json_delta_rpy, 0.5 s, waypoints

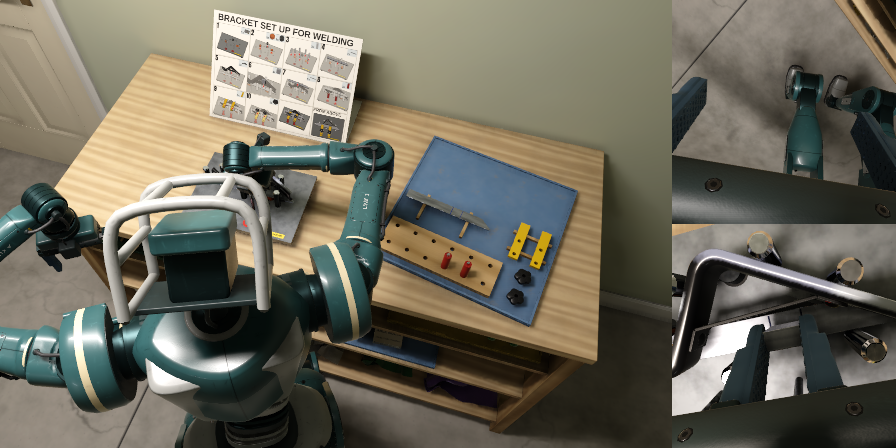R 501 -138 74, 31 -20 -93, -55 -84 -1, 24. L 347 269 156, 0 0 -100, 0 -100 0, 110. Base. Camera -363 -70 1200, 52 -17 -84, -29 -96 1

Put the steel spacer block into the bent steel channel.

{"right": {"position": {"x": 0.0, "y": 0.2, "z": -1.0}, "rotation": {"roll": 0.3, "pitch": 0.4, "yaw": -0.5}, "grip": 0.36}}
